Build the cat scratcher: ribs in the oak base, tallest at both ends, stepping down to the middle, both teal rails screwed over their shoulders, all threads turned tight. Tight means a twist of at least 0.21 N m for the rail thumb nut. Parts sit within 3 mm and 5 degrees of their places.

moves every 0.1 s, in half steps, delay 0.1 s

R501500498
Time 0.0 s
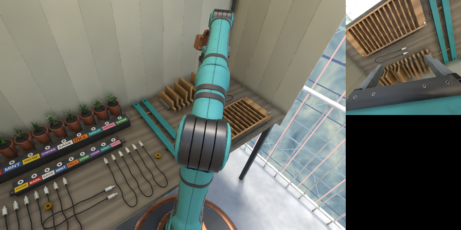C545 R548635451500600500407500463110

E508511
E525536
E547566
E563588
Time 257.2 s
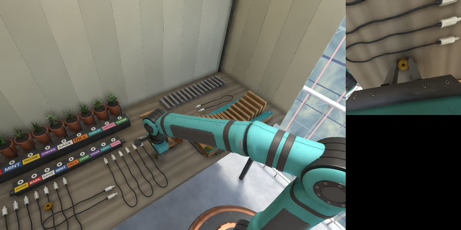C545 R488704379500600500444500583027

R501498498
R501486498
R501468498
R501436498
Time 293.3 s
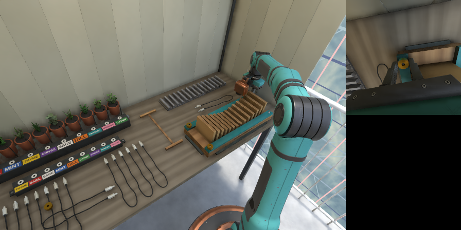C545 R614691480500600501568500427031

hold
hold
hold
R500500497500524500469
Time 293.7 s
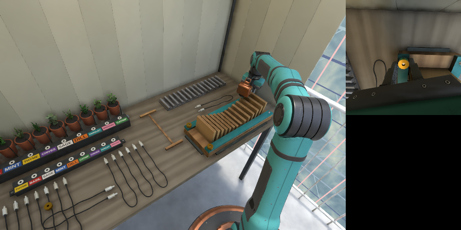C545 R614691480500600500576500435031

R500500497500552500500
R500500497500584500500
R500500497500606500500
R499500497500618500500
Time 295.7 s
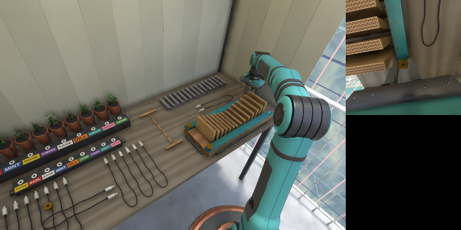C545 R614691479500600500446500584025

R503500499500590500500
R503500499501570498500
R502500500500556498500
R502500500500548498500
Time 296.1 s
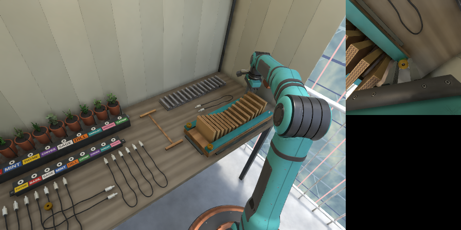C545 R614691480500600500497500600025

R502500500500544500500
R502500498500544500500
R502500498500544500500
R502500498500544500500
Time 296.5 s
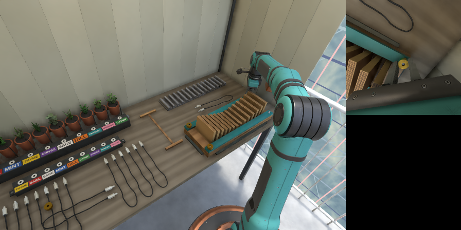C545 R614691480499600500526500597025

R502500499499542498500
R502500499499528498500
hold
R502500499500504500500
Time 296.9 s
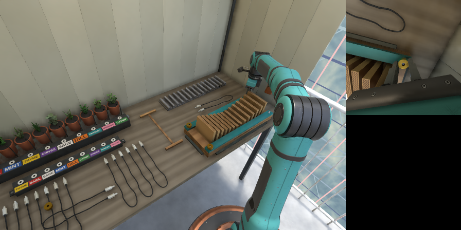C545 R614691480500600500546500589025

hold
hold
R499500498500500500500
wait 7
R499500498500500500510
R499498498500500500506
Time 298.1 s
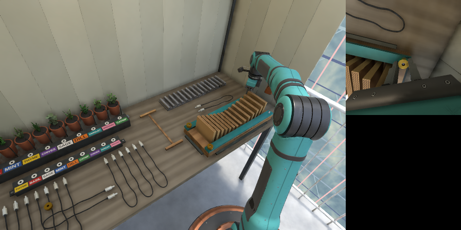C545 R614691480500600500547500589025

R502498499502502499500
hold
R501500497
hold
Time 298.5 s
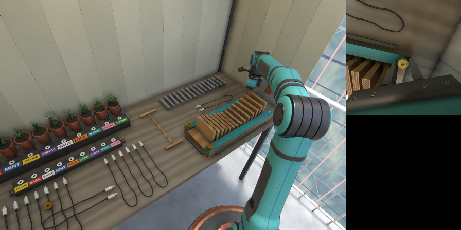C545 R614691480500600500547500588031

R499496498
R499484498
R499464498
R499432498
R498406496
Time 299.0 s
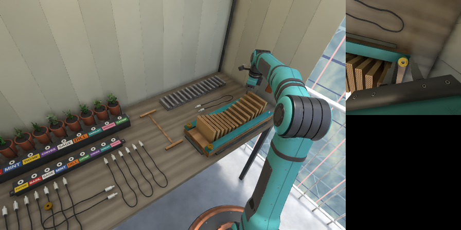C545 R614688480500600500547500588031

R495392496
R486398487500498500500
R462418471500492500500
R433442452500488500500
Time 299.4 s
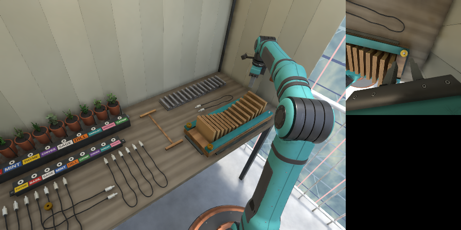C545 R613671479500600500547500588031

R410468434500484500500
R397488426500482500500
R393502421500482500500
R392508420499482503500
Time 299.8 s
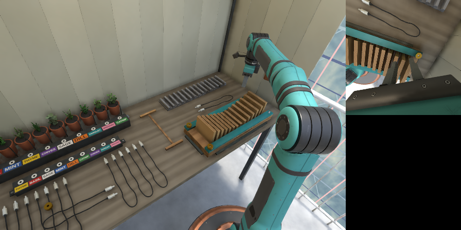C545 R597664468501600500538499593031

R392512422499482503500
R391514422501482502500
R390514422500480500500
R391514422500480500500
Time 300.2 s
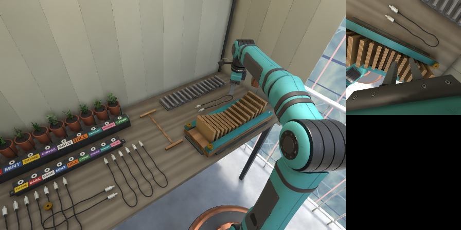C545 R577666454500600501527499596031

R392514421498482501500
R394514422500482502500
R393514422500482502500
R393514423500482502500
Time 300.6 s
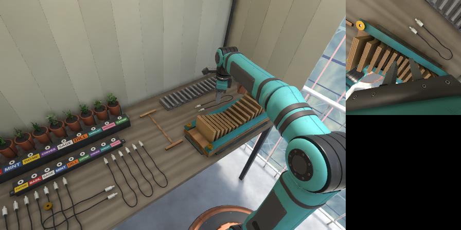C545 R558668440501600500515499599031

R392512422498482502500
R392514422498480502500
R391514421500480502500
R392514422500482500500
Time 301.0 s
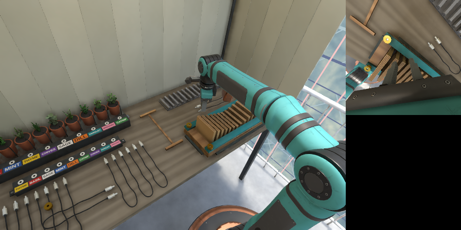C545 R538671426500600500504500600031

R390514422500482500500
R391514423498482502500
R391514422498482502500
R393514423500482502500
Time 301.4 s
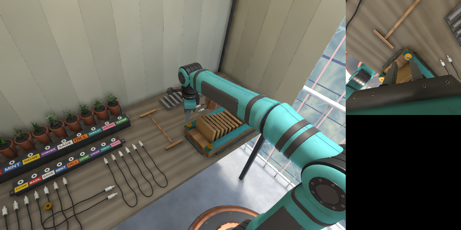C545 R519673412501600500492500600031

R393514422500480502500
R392514423500480502500
R390514423498482502500
R390514423500482502500
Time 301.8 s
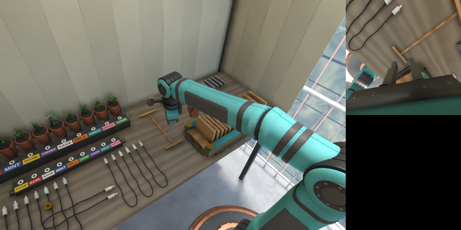C545 R502675400501600501482499598031

R392514424500482502500
R391514422500480502500
R390514424498482501500
R390514422498482501500
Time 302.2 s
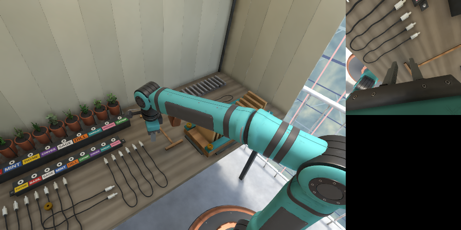C545 R480678384500600501469499595031

R391514423499482502500
R392514422499480502500
R391514422499480502500
R390514423499482502500
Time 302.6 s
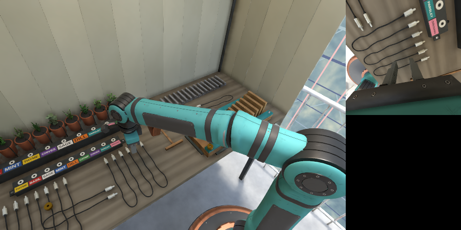C545 R460680370500600501458500591031

R391516423499482502500
R391514424499482502500
R391516424499482502500
R390514423499482502500
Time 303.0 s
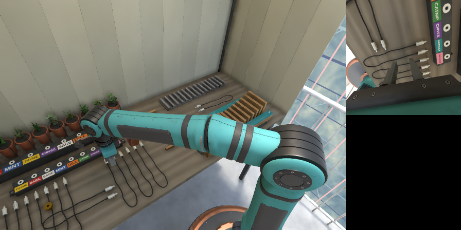C545 R441683357500600501448500585031

R390516424500482500500
R391514422500482500500
R391514422499482502500
R392514424499480502500
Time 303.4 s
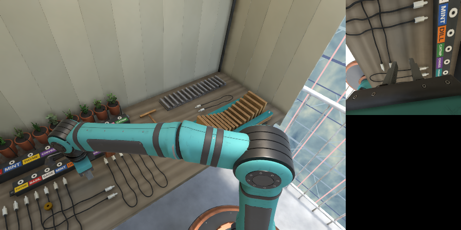C545 R421685343501600501439500579031

R392516424499480502500
R393518425499482502500
R399524427499484501500
R407532432499484501500
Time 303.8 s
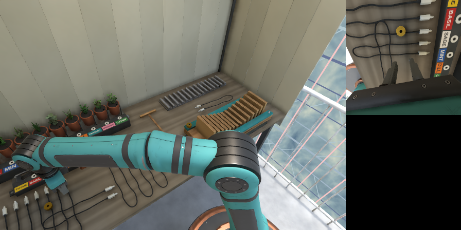C545 R401688329500600501430500571031

R425542444499486501500
R446546460499490501500
R470540476
R488530489
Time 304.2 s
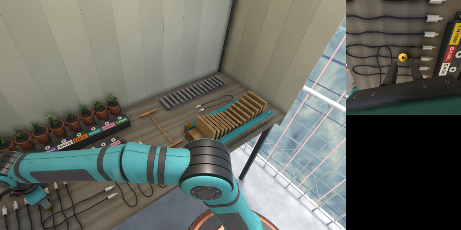C545 R388696320500600500424500565031

R497516497
hold
hold
hold
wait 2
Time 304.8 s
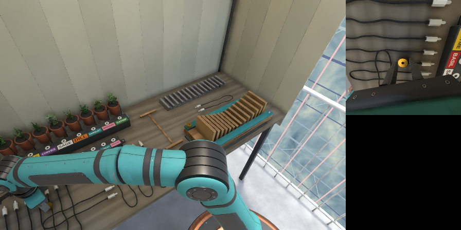C545 R387699319500600500424500565031

R506500500
hold
hold
R502498499
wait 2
R506504500500500500511
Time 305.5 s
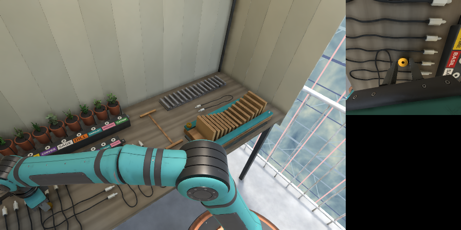C545 R387698319500600500424500565031

R510510502
R511520504
R507526502
R504526499
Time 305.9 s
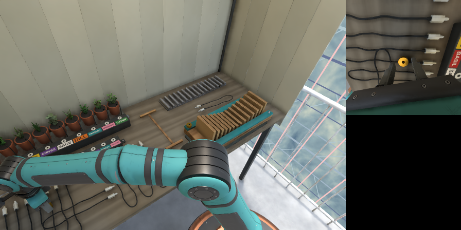C545 R388701320500600500424500565042

R502520499
hold
hold
hold
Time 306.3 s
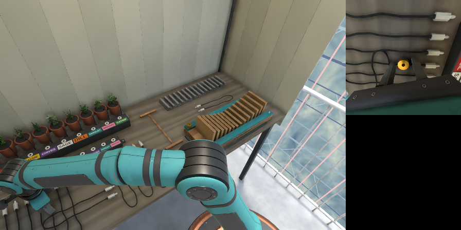C545 R388704320500600500424500565042

R503498500501500502460
R503500500501500502460
R504500499500500500463
hold
R502498499
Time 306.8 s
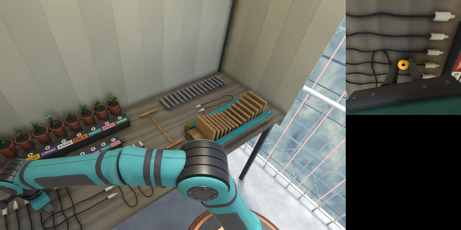C545 R389704320500600500424500565027

R502486499
R503470500
R511442504501498502500
R525426510500494500500
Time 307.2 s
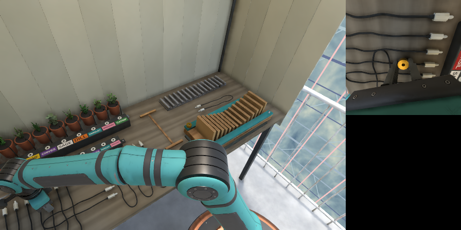C545 R389702320500600500424500565027

R553424525500488500500
R583434540500484500500
R605452551500480500500
R616466557500478500500
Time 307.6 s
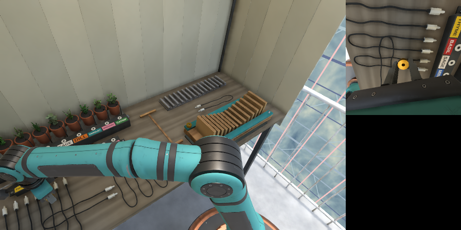C545 R396689324500600500420500560027

R618480559502476499500
R618484559502476499500
R617486558502476499500
R620486560500476500500
